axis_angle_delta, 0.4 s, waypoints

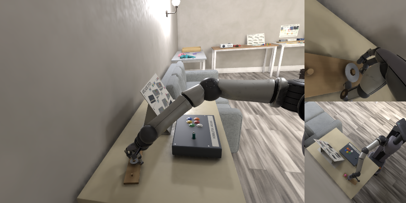R 667 -249 17, 2 -1 -100, 74 -67 2, 31, tips 13 10 91, 13 69 91, 5 37 63, -8 33 55. Base. Camera 542 379 553, 3 -93 -37, -100 0 -9

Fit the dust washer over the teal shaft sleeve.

position: 0.0 0.0 0.0; gripper: 2.0; thumb: 0.1 0.7 -0.1; index: 0.1 -0.9 0.0; middle: 0.0 -0.1 0.0; ring: 0.0 0.0 0.0
base: 0.0 0.0 0.0
